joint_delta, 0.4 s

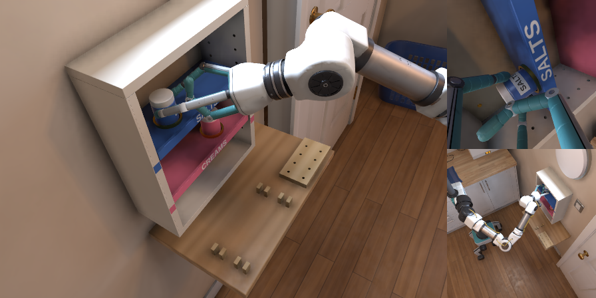R joints 56 57 -30 102 -114 51 68, 744 -214 363, 84 38 -38, -53 71 -46, 56, tips 0 -27 200, -38 -22 123, -27 18 200. Torso joints 295. Base. Camera 326 82 759, 49 -49 -72, -77 -62 -10

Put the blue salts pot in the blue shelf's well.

R496500499498499495497485t500507498i500500500m507491498 B500500500
